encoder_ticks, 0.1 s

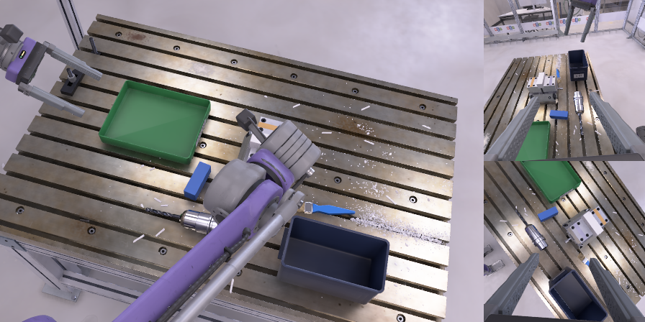R joints 23 12 105 21 72 104, 517 -315 378, 35 19 -92, 73 -67 14, 80. L joints 8 27 108 61 92 82, 557 50 425, 5 -87 -50, -100 -4 -2, 80. Torso joints 328. Camera 81 -365 1168, 49 10 -87, 27 -96 4
2305,2180,3248,2282,2863,3236,80,2141,2360,3275,2737,3097,2982,80,328

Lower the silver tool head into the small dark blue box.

2239,2237,3302,2195,2899,3238,80,2142,2361,3275,2738,3098,2982,80,328
